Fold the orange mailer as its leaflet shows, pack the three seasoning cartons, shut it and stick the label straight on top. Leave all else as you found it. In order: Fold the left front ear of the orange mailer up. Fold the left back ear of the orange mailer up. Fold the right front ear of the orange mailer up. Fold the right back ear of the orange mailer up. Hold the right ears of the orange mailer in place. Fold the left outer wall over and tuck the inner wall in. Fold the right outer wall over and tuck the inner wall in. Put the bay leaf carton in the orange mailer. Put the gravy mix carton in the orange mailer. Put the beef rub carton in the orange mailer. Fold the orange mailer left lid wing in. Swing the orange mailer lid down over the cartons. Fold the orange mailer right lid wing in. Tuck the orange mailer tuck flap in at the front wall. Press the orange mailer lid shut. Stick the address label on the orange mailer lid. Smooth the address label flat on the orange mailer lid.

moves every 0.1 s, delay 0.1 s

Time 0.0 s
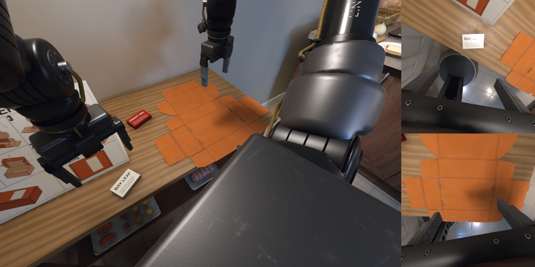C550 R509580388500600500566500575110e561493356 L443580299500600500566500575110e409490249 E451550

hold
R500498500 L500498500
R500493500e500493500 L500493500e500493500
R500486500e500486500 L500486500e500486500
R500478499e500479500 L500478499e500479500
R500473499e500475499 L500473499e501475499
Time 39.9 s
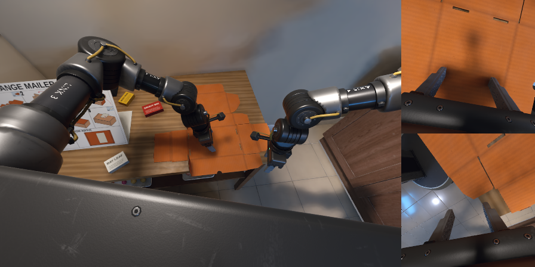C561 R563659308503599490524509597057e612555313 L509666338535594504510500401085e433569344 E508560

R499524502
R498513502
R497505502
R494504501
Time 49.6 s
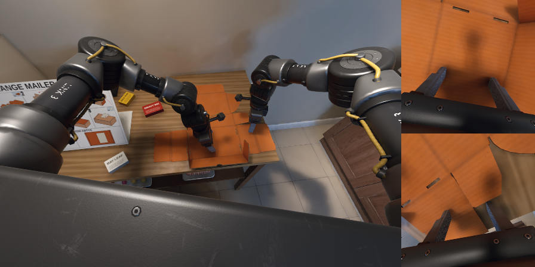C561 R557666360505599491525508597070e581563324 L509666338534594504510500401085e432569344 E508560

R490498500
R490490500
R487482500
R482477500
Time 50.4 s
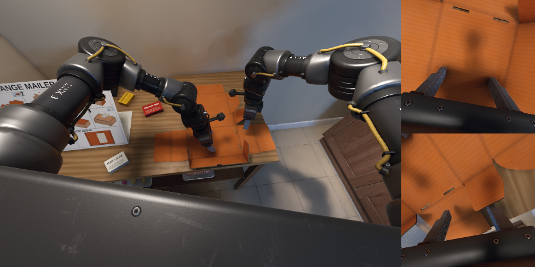C561 R548656359505599492525507597070e579557326 L509666338534594504510500401085e433569344 E508560

R463499498499500509500
R464508498498500513500
R466516498498500516500
R471525499498499516500
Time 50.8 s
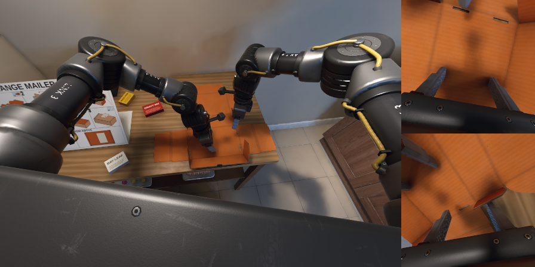C561 R532655357493599490524511597070e575559326 L509666338534594504510500401085e433569344 E508560

R478530500498500514500
R487523501499500509500
R495512501
hold
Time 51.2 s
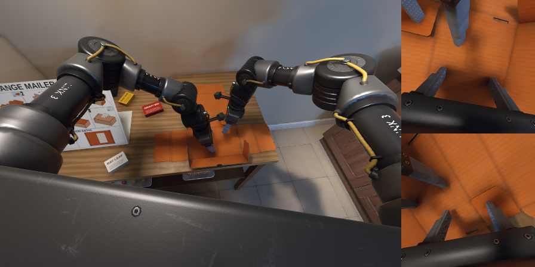C561 R525663356479597488522516596070e576567325 L509666338534594504510500401085e433569344 E508560

hold
hold
R501490509502494498510
R503477516506489495520
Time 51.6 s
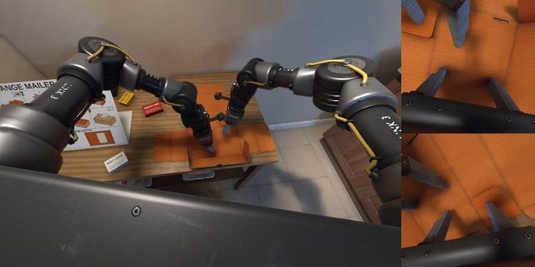C561 R525663357479597489520515597070e576566325 L509666338534594504510500401085e433569344 E508560

R506467521509486493500
R509468520509485492521e493464504
R516474517509485492500
R523481515509485492509
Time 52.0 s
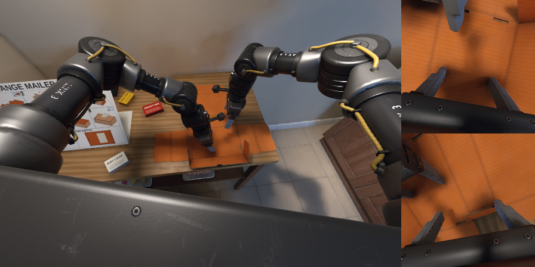C561 R527652363489599497504503600101e574557326 L509666338535594504510500401085e433569344 E508560

R530492511509487492500
R531502508509487493500
R524523503506492495500
R513538500
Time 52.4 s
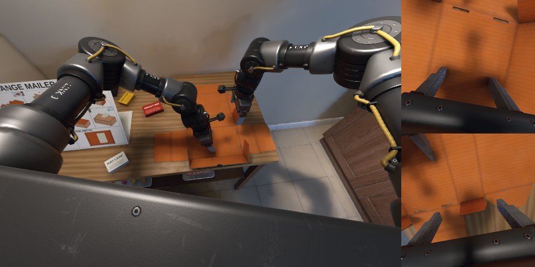C561 R537649366498600508486492599110e578550326 L509666338535594504510500401085e433569344 E508560

R506534494
R503516490499500500500
R503497487497500500500
R503489486494500499500
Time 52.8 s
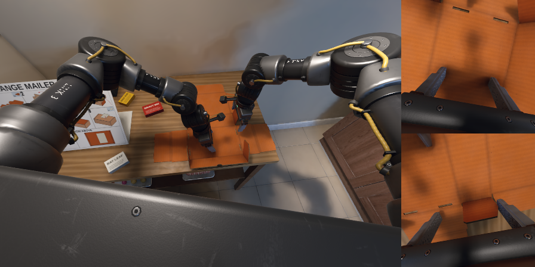C561 R539658363499600509485491598110e580556325 L509666338535594504510500401085e433569344 E508560

R503485483489500498500
R502482480486500498500
R503481475485500498500e494484503 L501515500
R503483471485500498500e495484502
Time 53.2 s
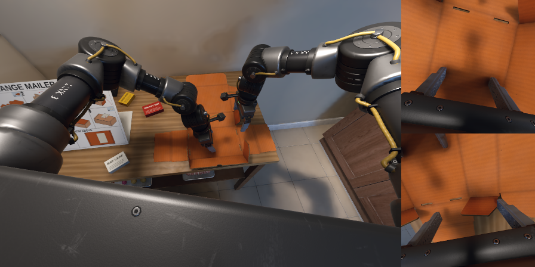C561 R540651358501600498485502599110e580552326 L509666338535594503510500400085e433569344 E508560

R504488468485499498500
R505492467485500498500
R505497468486500498500
R505501470488500499500
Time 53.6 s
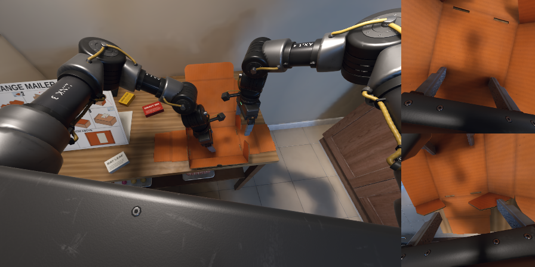C561 R541645346503598482485519597110e580546326 L509666338535594504510500401085e433569344 E508560

R504504473
R504506475
R503506478498500500500
R503507481500500500500
